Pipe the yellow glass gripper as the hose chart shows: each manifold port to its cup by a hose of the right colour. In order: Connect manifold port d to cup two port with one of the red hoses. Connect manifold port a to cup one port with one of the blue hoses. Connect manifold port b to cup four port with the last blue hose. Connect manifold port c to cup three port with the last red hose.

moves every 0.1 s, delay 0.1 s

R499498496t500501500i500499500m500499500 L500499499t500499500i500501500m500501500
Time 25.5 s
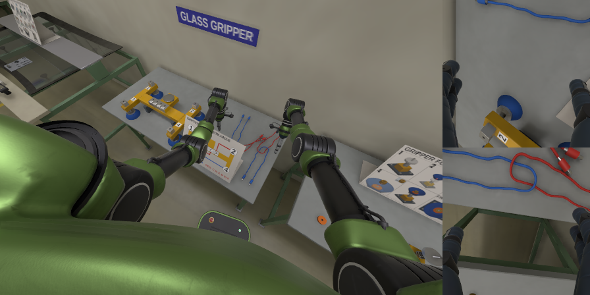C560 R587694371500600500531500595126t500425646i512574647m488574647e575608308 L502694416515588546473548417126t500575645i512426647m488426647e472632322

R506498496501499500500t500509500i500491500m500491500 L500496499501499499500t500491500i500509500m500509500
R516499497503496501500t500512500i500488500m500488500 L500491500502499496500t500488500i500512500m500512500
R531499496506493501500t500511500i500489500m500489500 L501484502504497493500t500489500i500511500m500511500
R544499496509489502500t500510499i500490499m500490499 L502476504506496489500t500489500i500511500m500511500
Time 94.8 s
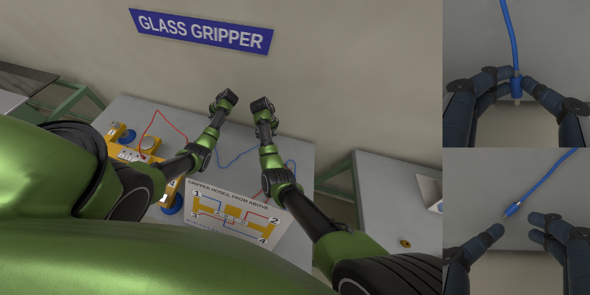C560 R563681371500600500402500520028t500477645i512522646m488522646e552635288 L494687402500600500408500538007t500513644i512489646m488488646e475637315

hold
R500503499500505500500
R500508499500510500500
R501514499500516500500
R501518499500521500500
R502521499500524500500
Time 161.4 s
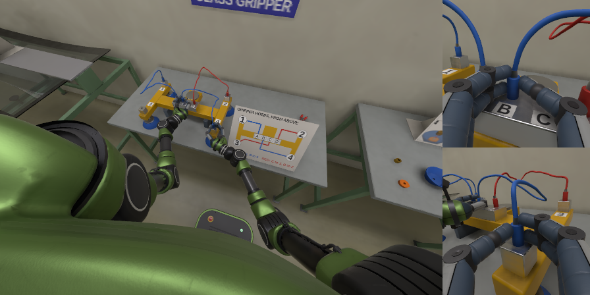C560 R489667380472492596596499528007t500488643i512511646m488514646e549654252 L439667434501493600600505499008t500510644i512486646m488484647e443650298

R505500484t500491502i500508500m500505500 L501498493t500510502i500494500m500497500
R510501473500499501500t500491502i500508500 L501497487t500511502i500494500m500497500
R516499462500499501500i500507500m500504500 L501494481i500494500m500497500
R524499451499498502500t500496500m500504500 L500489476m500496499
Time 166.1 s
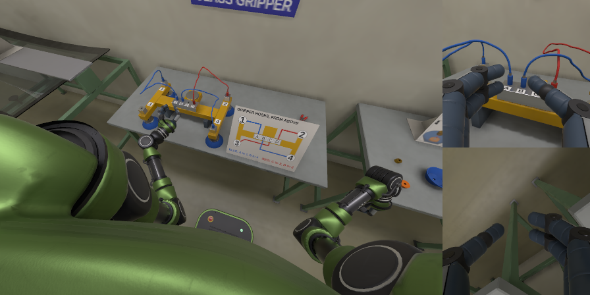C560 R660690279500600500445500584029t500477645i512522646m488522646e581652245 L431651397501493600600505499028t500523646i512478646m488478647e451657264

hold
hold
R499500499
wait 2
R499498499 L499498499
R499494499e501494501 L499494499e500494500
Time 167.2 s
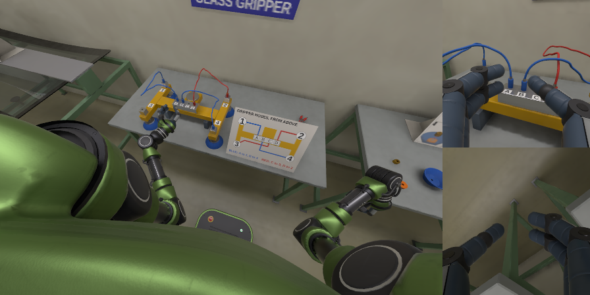C560 R660690279500600500445500584029t500477645i512522646m488522646e581652245 L431650397501493600600505499028t500523646i512478646m488478647e451657264

R499465499e502470501 L500465499e500471500
R499466500e501470501 L499467499e500471500
R499468500e501470501 L499469500e500471500
R500469500e501470501 L499470500e500471500
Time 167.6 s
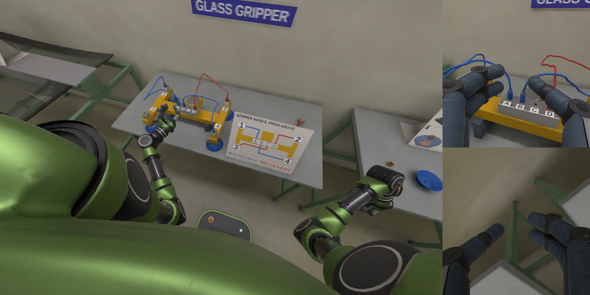C560 R660689280500600500445500584029t500477645i512522646m488522646e582652246 L431649397501493600600505499028t500523646i512478646m488478647e451657264

R500471499e501471500 L499471499e500471500
R500471499e500471500 L500471499e500471500
R499471499e500471500 L500471499e500471500
R499471499e500471500 L500470499e500471500
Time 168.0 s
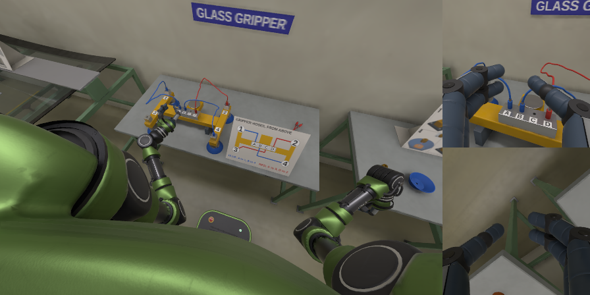C560 R660689280500600500445500584029t500477645i512522646m488522646e582652246 L431649397501493600600505499028t500523646i512478646m488478647e451657264

R499471499e500471500 L499471499e500471500
R499471499e500471500 L499470499e500471500
R499471499e501471500 L499471499e500471500
R500471499e501471500 L499471499e500471500
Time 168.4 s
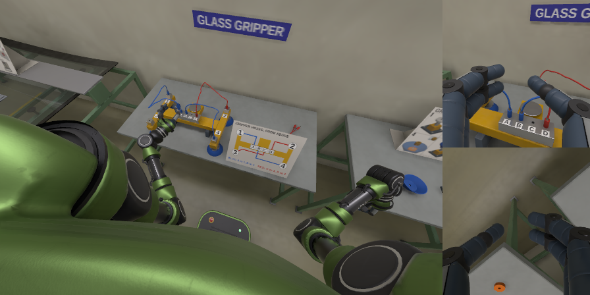C560 R660689280500600500445500584029t500477645i512522646m488522646e582652246 L431649397501493600600505499028t500523646i512478646m488478647e451657264

R500471499e501471500 L499471499e500471500
R500473499e500471500 L499473499e500471500
R499477499e499471500 L499478499e500471500
R499484499e499479500 L499484499e500478500
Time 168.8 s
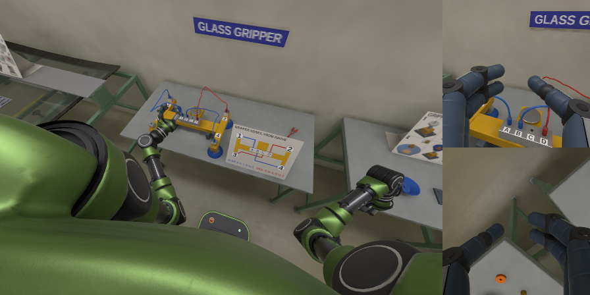C560 R660689280500600500445500584029t500477645i512522646m488522646e582652246 L431650397501493600600505499028t500523646i512478646m488478647e451657264

hold
L500496499
hold
hold
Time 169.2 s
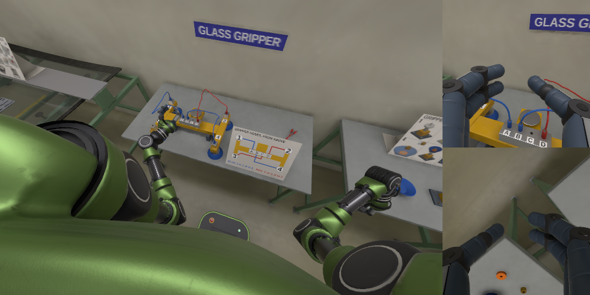C560 R660691279500600500445500584029t500477645i512522646m488522646e581652245 L431651397501493600600505499028t500523646i512478646m488478647e451657264

B502499501
B507497507
B516493516
B526489525
B535485533
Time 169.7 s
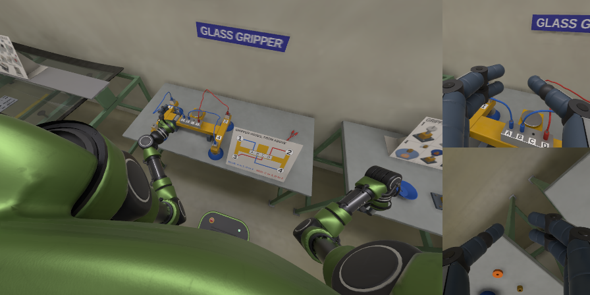C560 R661690280500600501445499584029t500477645i512522646m488522646e584652250 L432651398501493600600504499028t500523646i512478646m488478647e453657267

B542482540
B549479547
B554478552
B558477556
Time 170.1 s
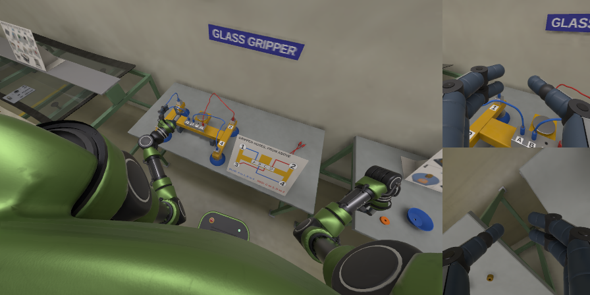C560 R660691280500600500445500584029t500477645i512522646m488522646e583652250 L431651398501493600600505499028t500523646i512478646m488478647e452657266

B560476559
B561475560
B561476559
B559477556
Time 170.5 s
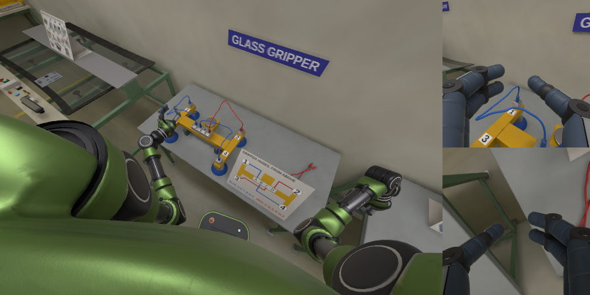C560 R660691280500600500445500584029t500477645i512522646m488522646e583652250 L431651397501493600600505499028t500523646i512478646m488478647e452657266

B555478553
B549480548
B543482542
B536485535
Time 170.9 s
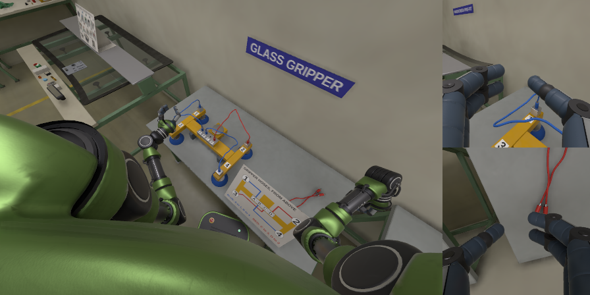C560 R660691279500600500445500584029t500477645i512522646m488522646e581652247 L430651397501494600600505499028t500523646i512478646m488478647e451657264

B528488528
B519492519
B509496509
hold
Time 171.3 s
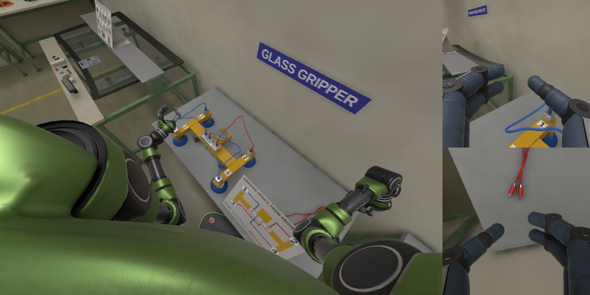C560 R660691279500600500445500584029t500477645i512522646m488522646e580652244 L430651396501494600600505499028t500523646i512478646m488478647e450657263

hold
hold
hold
hold
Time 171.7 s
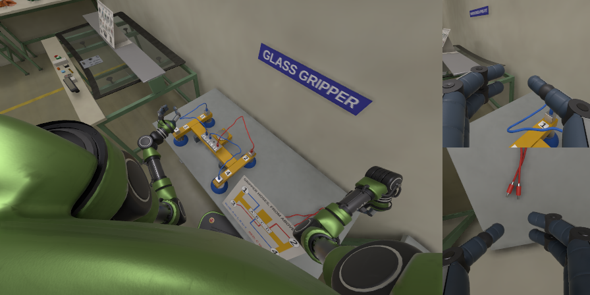C560 R660690280500600500445500584029t500477645i512522646m488522646e582652246 L431651397501493600600504499028t500523646i512478646m488478647e452657265

hold
hold
hold
hold
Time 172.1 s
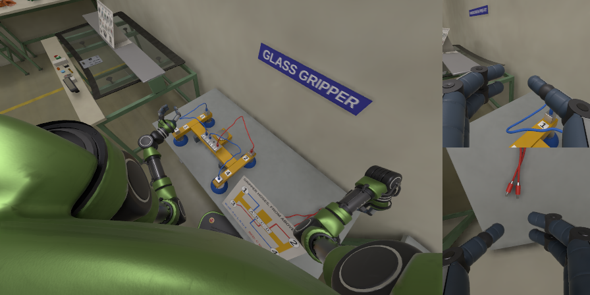C560 R660691279500600500445500584029t500477645i512522646m488522646e581652245 L431651397501494600600505499028t500523646i512478646m488478647e451657264

R501502508499501500500
R505506521497502501500
R510512537494503502500
R513517548492504503500
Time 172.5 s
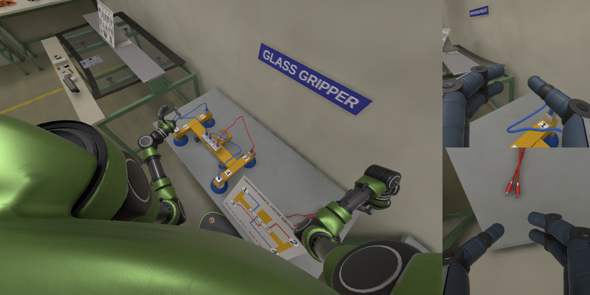C560 R661692283499600499446501584029t500477645i512522646m488522646e585650250 L431651397501493600600505499028t500523646i512478646m488478647e451657265

R514524554491505503500
R514530556491506503500
R508540536495505501500
R500551506500504499500
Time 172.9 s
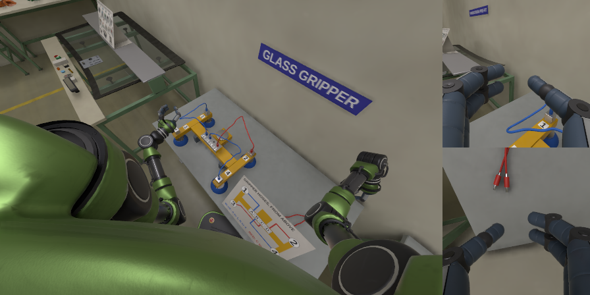C560 R665700299495599489451507587029t500477645i512522646m488522646e596640264 L431651397501494600600505499028t500523646i512478646m488478647e451657264

R491557475505503497500
R486555454508502496500 L499499498
R485549449509501496500
R487542453508500497500
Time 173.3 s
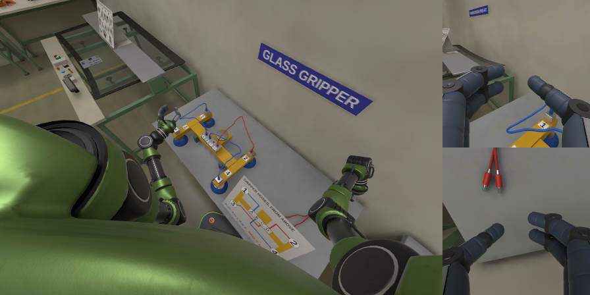C560 R664716293497600493454505588029t500477645i512522646m488522646e591646256 L431651397501493600600505499028t500523646i512478646m488478647e451657264

R489536464506500498500
R493530475504500498500
R495521485
hold
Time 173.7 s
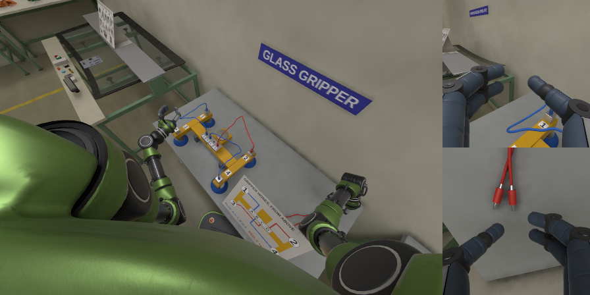C560 R661728282500600499454500589029t500477645i512522646m488522646e585650249 L431651397501493600600505499028t500523646i512478646m488478647e451657264

hold
R499501498501500500500
hold
hold
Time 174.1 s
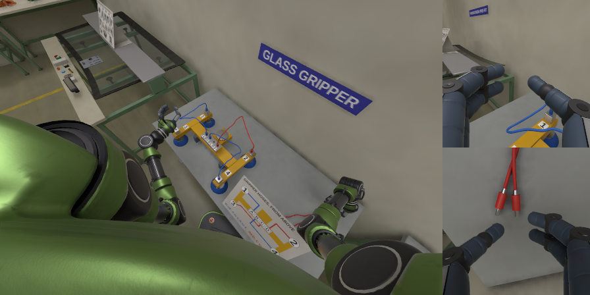C560 R660730281500600500454500589029t500477645i512522646m488522646e585650248 L431651397501493600600505499028t500523646i512478646m488478647e451657264

R501507502
R503516504
R505527506
R506534507500499500500
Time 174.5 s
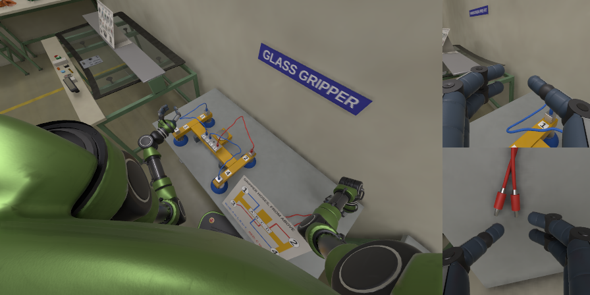C560 R661733282500600500454500589029t500477645i512522646m488522646e587649250 L431651397501493600600505499028t500523646i512478646m488478647e451657264

R506536506
R504535505
R502529502
R500522500
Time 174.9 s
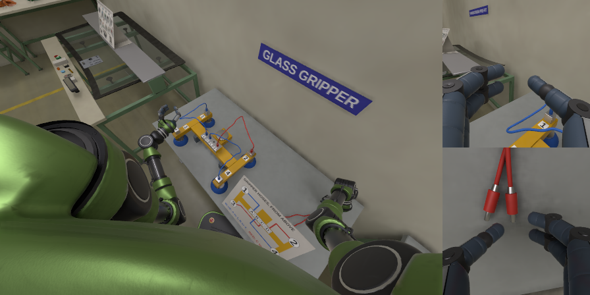C560 R663744284500600500453500588029t500477645i512522646m488522646e595644256 L431651397501493600600505499028t500523646i512478646m488478647e451657264

R499513499
R498507499
R495502497
R491500495
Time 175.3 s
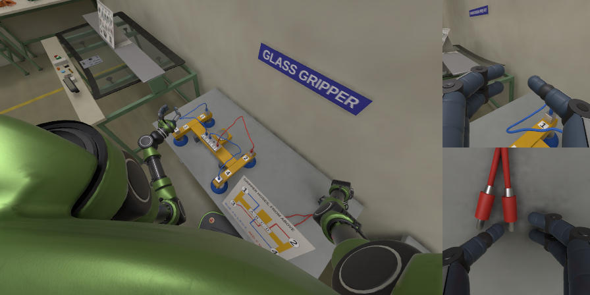C560 R663748284500600500453500588029t500477645i512522646m488522646e598642258 L431651397501493600600505499028t500523646i512478646m488478647e451657264

R488500493
R487500492
R487500492
R487499493
